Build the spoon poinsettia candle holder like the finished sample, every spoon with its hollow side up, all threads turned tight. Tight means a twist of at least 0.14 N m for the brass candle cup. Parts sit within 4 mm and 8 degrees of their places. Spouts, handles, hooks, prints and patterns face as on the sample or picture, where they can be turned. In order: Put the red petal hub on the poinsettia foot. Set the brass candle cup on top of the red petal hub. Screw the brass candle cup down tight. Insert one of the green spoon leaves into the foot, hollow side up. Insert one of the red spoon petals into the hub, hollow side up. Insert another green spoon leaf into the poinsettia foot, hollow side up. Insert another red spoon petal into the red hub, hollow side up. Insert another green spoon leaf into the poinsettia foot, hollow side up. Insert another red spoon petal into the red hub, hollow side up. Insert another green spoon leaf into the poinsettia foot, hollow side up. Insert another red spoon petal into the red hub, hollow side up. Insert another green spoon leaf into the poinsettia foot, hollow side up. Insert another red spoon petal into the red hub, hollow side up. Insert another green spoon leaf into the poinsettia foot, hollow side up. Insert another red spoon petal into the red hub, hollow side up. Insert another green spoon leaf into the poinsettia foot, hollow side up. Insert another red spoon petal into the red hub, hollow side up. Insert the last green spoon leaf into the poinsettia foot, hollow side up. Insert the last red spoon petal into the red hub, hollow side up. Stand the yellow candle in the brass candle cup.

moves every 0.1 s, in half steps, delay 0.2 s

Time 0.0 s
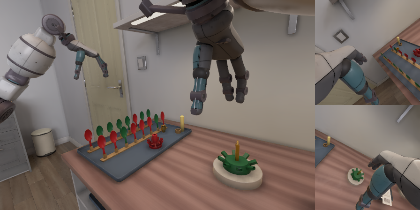C513 R533515334500600500578500563119t521486652i530630654m506630655e553497215 L417498448500600499423500436119t521514652i530370654m506370654e321525410

hold
E490499
E466495
E433490
E401485
E380483
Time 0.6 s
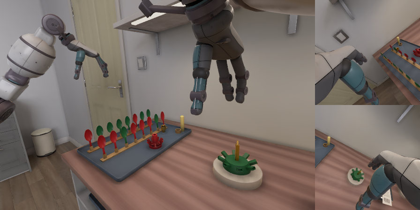C513 R533515334500600500578500563119t521486652i530630654m506630655e553497215 L417498448500600499423500436119t521513652i530370654m506370654e321525410

E376482
E389484
E417488
hold
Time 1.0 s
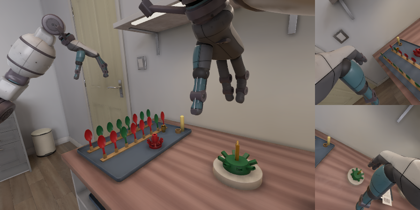C513 R533515334500600500578500563119t521486652i530630654m506630655e553497215 L417498448500600499423500436119t521513652i530370654m506370654e321525410

hold
hold
hold
hold
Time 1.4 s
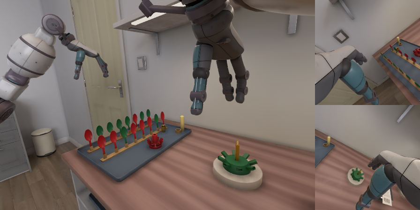C513 R533515334500600500578500563119t521486652i530630654m506630655e553497215 L417498448500600499423500436119t521513652i530370654m506370654e321525410

hold
hold
hold
Li501500500
Li502500500m501500500
Li503500500m503500500
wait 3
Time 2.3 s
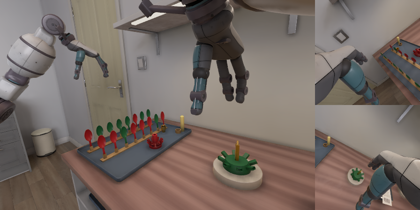C513 R533515334500600500578500563119t521486652i530630654m506630655e553497215 L417498448500600499423500436119t521514652i532371654m508370654e321525410

hold
hold
hold
Ri501500500
Ri502500500m501500500
Ri503500500m503500500
hold
Rm502500500
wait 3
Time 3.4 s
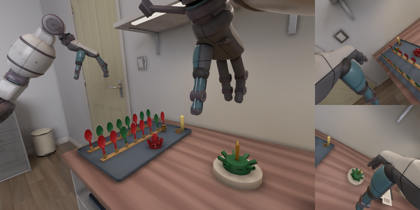C513 R533515334500600500578500563119t521486652i533629654m509630655e553497215 L417498448500600499423500436119t521514652i533371654m509370654e321525410

R500498500 L500498500
R500488500e502518513 L498488499e502490501
R498472499e502526521 L498472499e503478499
R499460497e497514522 L498458499e503466499
R501450498501500498500e495502524 L501450498e506460500
R500444500e494498525 L501444498e514458502
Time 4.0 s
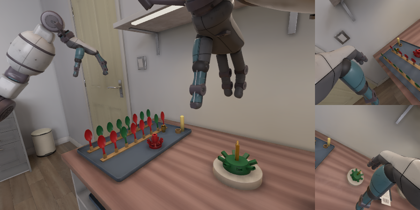C513 R533511334500600500578500563119t521486652i533629654m509630655e553500218 L416493448500600499423500436119t521514652i533371654m509370654e322523410

R499446502e495488524 L500446500e512458502
R500456500e493482517 L500456500500500500500e506462500
R500462500e495482511 L500460500e501462498
R500460500e494482513 L500460500e503464499
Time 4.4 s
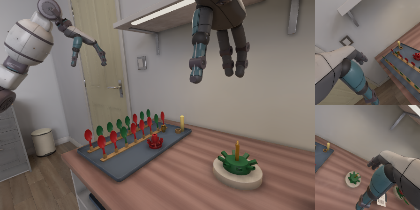C513 R533499334500600500578499563119t521486652i533629654m509630655e552499223 L416482448500600499423500436119t521514652i533371654m509370654e324513410

R500460500e494482513 L500460500e504464499
R500460500e494482513 L502460501e504464499
R499464502e494484513 L502464501e503466499
R500466500e494486513 L502464501e503468499
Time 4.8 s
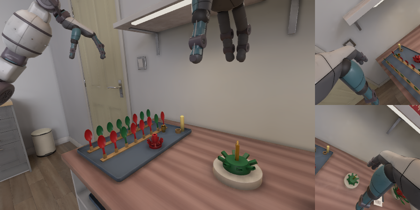C513 R533489334501600500578499563119t521486652i533629654m509630655e550494226 L416472448500600499423500436119t521514652i533371654m509370654e326503410

R500470500e492488512 L500468500e503470499
R500472500e491494514 L500472500e499470496
R502482501499500502500e490502514 L501480503e494474494
R502496501e491514514 L501494503e497488497
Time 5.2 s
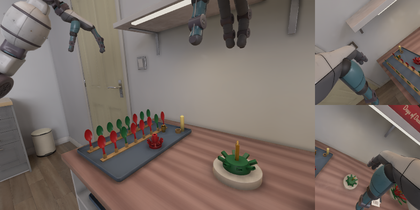C513 R533482334501600500578499563119t521486652i533629654m509630655e549491229 L416465448500600499423500436119t521514652i533371654m509370654e326496410

Re495514511
hold
R499496502 L500496500
hold
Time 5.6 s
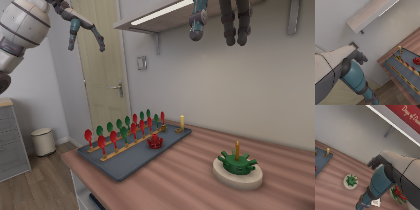C513 R533482334499600500578500563119t521486652i533629654m509630655e547494230 L417465448500600499423499436119t521514652i533371654m509370654e325495409

hold
B500497501
B501492504
B502485507
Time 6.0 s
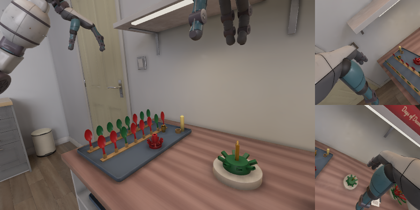C513 R533482334500600500578500563119t521486652i533629654m509630655e547494230 L417465448500600499423500436119t521514652i533371654m509370654e325495409

B503480509
B503475511
B504471513
B504467515
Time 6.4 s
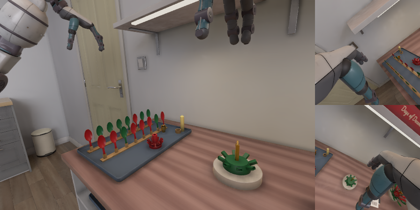C513 R536482333500600500576500565119t521486652i533629654m509630655e552494230 L417465445500600499424500435119t521514652i533371654m509370654e326495404

B504465516
B505464516
B505465516
B505466515
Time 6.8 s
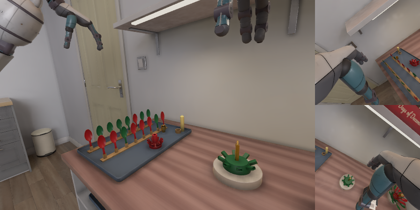C513 R542482329500600500573500568119t521486652i533629654m509630655e562494228 L418464436500600499427500431119t521514652i533371654m509370654e330495392

B504467515
B504470514
B503474512
B503479509
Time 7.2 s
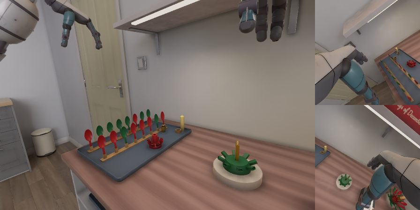C513 R549482327500600500570500571119t521486652i533629654m509630655e574494226 L421464427500600499431500428119t521514652i533371654m509370654e334495380

B502484507
B501490505
B500495502
hold
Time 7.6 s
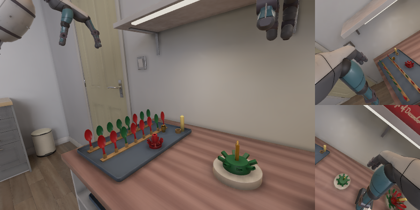C513 R553482325500600500568500573119t521486652i533629654m509630655e581494225 L422464422500600500433500426119t521514652i533371654m509370654e337495371

hold
hold
hold
hold
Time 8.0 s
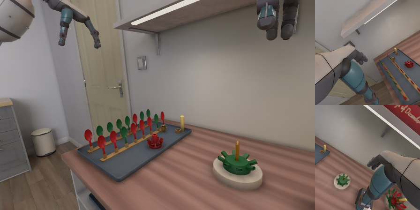C513 R553482325500600500568500573119t521486652i533629654m509630655e582494225 L422464422500600499433500426119t521514652i533371654m509370654e337495370

hold
hold
hold
E506500
E528499
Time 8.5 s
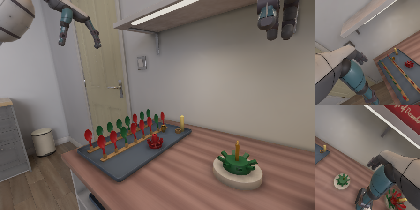C513 R553482325500600500568500573119t521486652i533629654m509630655e582494225 L422464422500600499433500426119t521514652i533371654m509370654e337495370

E560499
E593498
E617498
E627497
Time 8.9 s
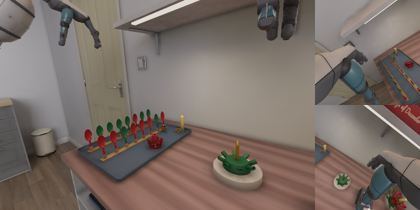C513 R553482325500600500568500573119t521486652i533629654m509630655e582494225 L422464422500600499433500426119t521514652i533371654m509370654e337495370

E620497
E596498
E561499
hold
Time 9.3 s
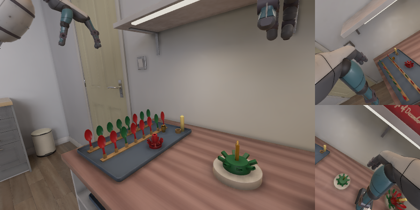C513 R553482325500600500568500573119t521486652i533629654m509630655e582494225 L422464422500600499433500426119t521514652i533371654m509370654e337495370

hold
hold
hold
hold
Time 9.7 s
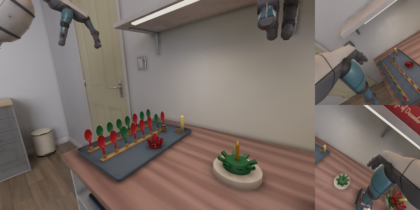C513 R553482325500600500568500573119t521486652i533629654m509630655e582494225 L422464422500600499433500426119t521514652i533371654m509370654e337495370

hold
R505514509501496504500t500501500i501496501m500499500e505496484 L513514496500496500500t500499500i501504501m500501500e488494495
R511530522502490508500t500504501i501492501m500495500e509492468 L529530493500492500500t500496501i501508501m500505500e479490492
R521548531504484511500t500507501i500490500m500492500e511496456 L546550487500488500500t500493501i500510500m500508500e487502494
R525562540507478515500t500510501i500490500m500490500e507516458 L562564482500486500500t500490501i500510500m500510500
R533582550509474520500t500511501i500491500m500490500e500548468 L575582480500482500500t500489500i500509500m500511500
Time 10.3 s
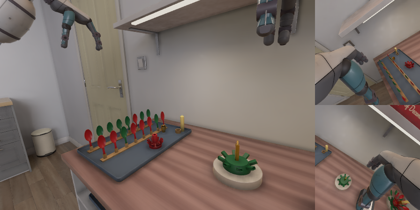C513 R554485327497600500565502576118t521488652i534625655m509628654e583493222 L425467421500600499435500424118t521512652i534375655m509372654e335493369

R536594560510470524500t500511500i500490500m500489500 L584592479500478500500t500489500i500510500m500511500
R537602564510468526500t500510500i500490500m500489500 L588598478500476500500t500490500i500510500m500511500
R538602566510466526500t500510500i500490500m500489500 L587598476499478498500t500490500i500510500m500510500
R537604562510466524500t500510500i500490500m500489500e473582521 L587598476499478498500t500489500i500510500m500510500
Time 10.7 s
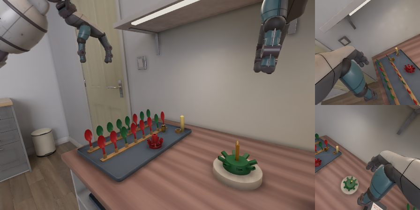C513 R560501337484599503550506587092t522501654i534611655m509615654e583500216 L440484417500600500446499416091t522499653i534389655m509385654e339500370

R534606560510468524500t500510500i500489500m500489500 L585598477500478500500t500489500i500511500m500511500
R534610560510468524500t500510500i500489500m500489500 L583600478500478500500t500489500i500511500m501511500
R533610559512468524500t500510500i500494500m500490500 L583600478502478499500t500490500i500506500m501511500
R529612552512468524500t500509500i500495500m500495500 L581602478502476499500t500491500i500505500m500505500
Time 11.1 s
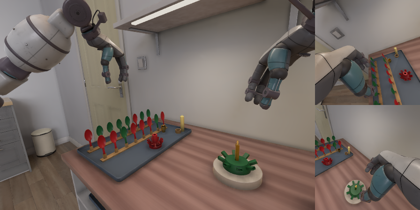C513 R566522351465594502525508597065t522514653i534598655m509601655e578516221 L459505412500600499461499408065t522486653i534402655m509399655e352511373

R525608545509470522500t500508500i500496500m500495500 L577604477500476500500t500498500i500504500m500505500e570554496
R517594534508476518500t500503500m500496500 L573606479500478500500t500498500
R509580522507480515500t500500499i500499500m500499500 L568602482502480499500t500501500i500501500m500501500
R506560511503488510500t500505499i500497499m500497499 L556594484500482500500t500492499i500504499m500503499
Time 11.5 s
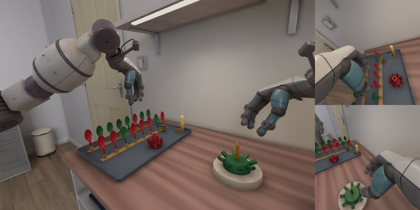C513 R573548363447585496497503600043t522526654i534589655m509590655e568528236 L478530407500600499480499402045t522476653i534411655m509410654e370526372

R501540504t500501500i500499500m500499500 L540582487500484500500t500499500i500501500m500501500
R500518500t500502500i500499500m500498500 L520562491502488499500t500498500e517526488
Rt500499500i500501500m500501500 L507544496502494499500i500498500
Ri500501500 L500522500i500499500
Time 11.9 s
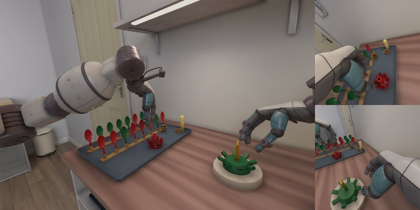C513 R573559365442581494490500599039t522528653i534587654m509588654e564531241 L489550404500600499493499400039t522472653i534413654m509412654e379536369

hold
hold
hold
L510514499t500497500i500503500m500503500
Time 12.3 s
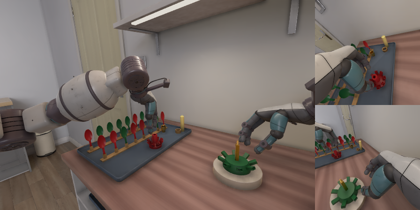C513 R573559365443582494490500600040t522528653i534588654m509589654e564531241 L489554404500600500495500400040t522472653i534412654m509411654e379537368

L516530499t500495500i500505500m500505500
L516538499m500505500
L509534501t500496500i500505500m500505500
L503532501t500496500i500505500m500505500
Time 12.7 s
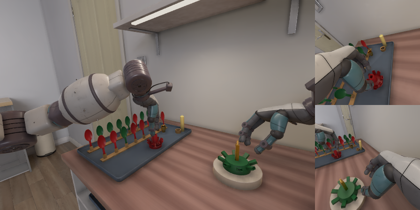C513 R573559365443582494490500600040t522528653i534588654m509589654e564531241 L492559404500600500495500400032t522468653i534416654m509416654e381539367

L499526498i500505500m500505500
L499516498t499496500i500505500m500505500
Lt499496500i500505500m500505500
Lt500496500i500505500m500505500
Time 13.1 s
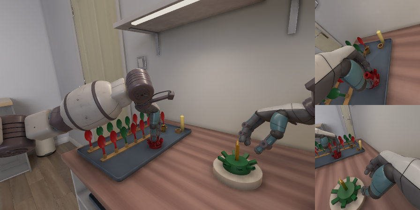C513 R573559365443582494490500600040t522528653i534588654m509589654e564531241 L492565404500600500495500400022t522464653i534422655m509422655e380541366

Lt500496500i500505500m500505500
Lt500501500i500505500m500501500
Lt500497499i500501499m500501499
Lt501492498i499501499m500503498
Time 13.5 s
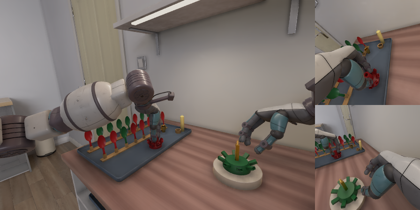C513 R573559365443582494490500600040t522528653i534588654m509589654e564531241 L492565404500600500495500400015t521462654i534427655m509426655e380541366

hold
Lt501494499
Lt500495499
Li500503499
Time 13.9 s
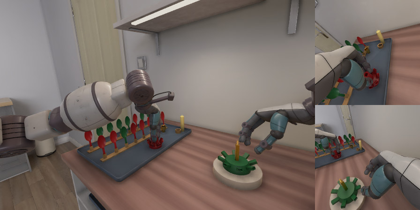C513 R573559365443582494490500600040t522528653i534588654m509589654e564531241 L492565404500600500495500400014t522461653i533426655m509426654e380541366

hold
L500498500
L500484500
L502468499e507484510
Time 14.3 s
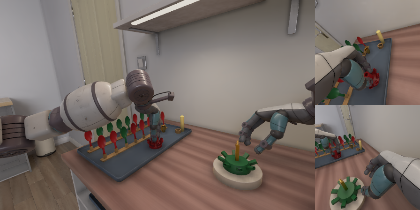C513 R573559365443582494490500600040t522528653i534588654m509589654e564531241 L492565404500600500495500400014t522461653i534427654m509426654e380541366

L504458499500498500500t500494498e514480512
L510452499500496500500
L533444492500492500500
L554438485500490500500
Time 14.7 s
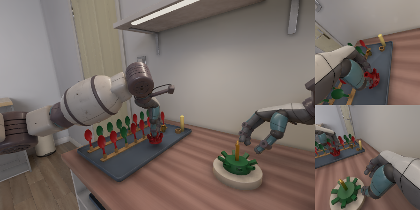C513 R573559365443582494490500600040t522528653i534588654m509589654e564531241 L493558404500600500496500400014t522461653i534427654m509426654e381539368

L564444477501490502500t500493499
L565454475501490502500i499503499e585472509
L564460471500490500500e565434527
L565460468500490500500e555398539
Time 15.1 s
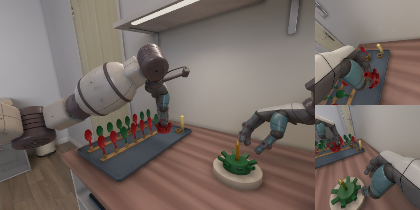C513 R574559365443582494490500600040t522528653i534588654m509589654e564530241 L506545399500600500504500400014t521461653i534427654m509426654e401534370

L566462464498490501500e557382539
L571462458498490501500e564382528
L578464448500488500500e578382515
L588460434499486498500e593380502
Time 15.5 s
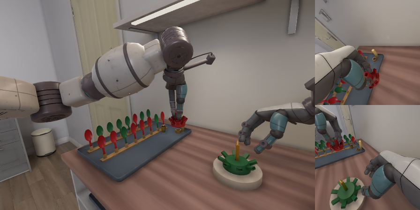C513 R573559365443582494490500600040t522528653i534588654m509589654e564531241 L520537392499600500512500401014t521461653i534427654m509426654e414511377

L591462423497484499500e603382488
L590468414498484501500e608396471
L586476407500484500500e609408461
Re503498495 L580486401500484500500e604422450
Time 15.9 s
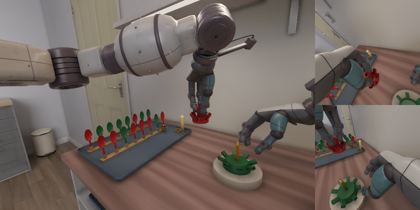C513 R573560365443582494490500600040t522528653i534588654m509589654e564531241 L537530378500600500522500402014t521461653i534427654m509426654e429492376

R499504498 L564506410500486500500e586452454
L550518425499490498500e565462460
L526538452497492499500e543470471
L510536480e519474486
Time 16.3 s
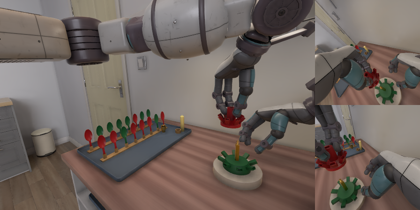C513 R574560364443582494490500600040t522528653i534588654m509589654e565531241 L554530356500600501533501406014t521461653i534427654m509426654e455474365

L501524497e503486497
L498514501498500501500e500498500
L498500501
L500496500
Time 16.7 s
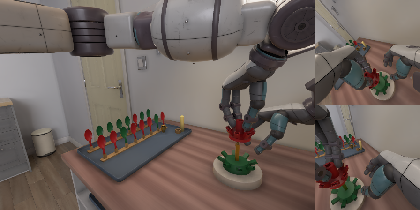C513 R573560365443582494490500600040t522528653i534588654m509589654e565530241 L555536354500600500535500406014t521461653i534427654m509426654e457471363

hold
L499504503
L499512509e494490502
L497512509e494488502
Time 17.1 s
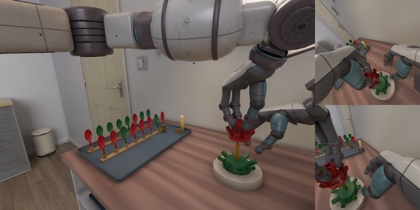C513 R573559365443582494490500600040t522528653i534588654m509589654e565530240 L555535354500600500535500406014t521461653i534427654m509426654e457471363

Le496492501
L499506498
L500512500e498494501
L500516500e501486497
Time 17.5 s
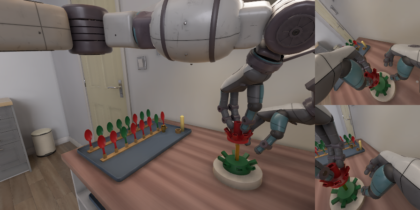C513 R573559365443582494490500600040t522528653i534588654m509589654e565530241 L555537355500600500535500406014t521461653i534427654m509426654e457469363

L500516500e499486498
L502512499e503482495
L500520500e503486495
L500514500e501492497
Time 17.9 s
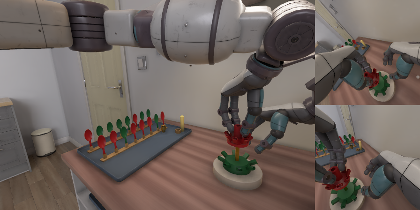C513 R573560365443582494490500600040t522528653i534588654m509589654e565530240 L555541355500600500535500406014t521461653i534427654m509426654e457467362

L499518498e502504499
L500514500
hold
hold
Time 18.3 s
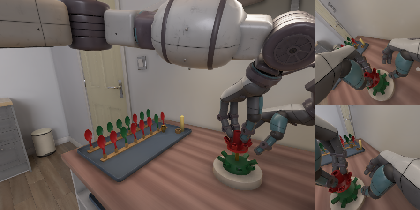C513 R573560365443582494490500600040t522528653i534588654m509589654e565530240 L555544355500600500535500406014t521461653i534427654m509426654e458466362

hold
L500512500
L500526500500502500500
L500534500
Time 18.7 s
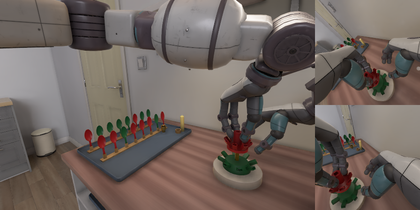C513 R573559365443582494490500600040t522528653i534588654m509589654e565530240 L555544355500600500535500406014t521461653i534427654m509426654e458466362

L500532500
L500530500
L500526500
L500516500
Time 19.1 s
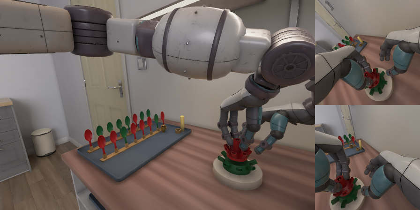C513 R573559365443582494490500600040t522528653i534588654m509589654e565530241 L555552355500600500534500406014t521461653i534427654m509426654e459471362

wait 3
Lt500496499i500501500m500502500
L500502500t501500500i500500501m500501500
Lt500501500i500499500m500499500
L500502500t500501500
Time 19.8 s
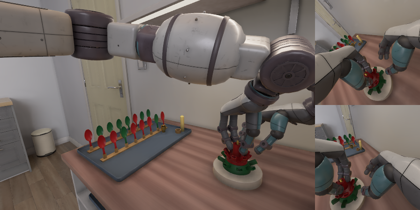C513 R573559365443582494490500600040t522528653i534588654m509589654e565530240 L555554355500600500534500406015t522461653i534426655m510426655e459472362

Lt500501500i500499499m500498500
Lt500501500i500498500
Lt500505500i500494500m500494500
Lt500507500i500491500m500491500
Lt500509500i500489500m500489500
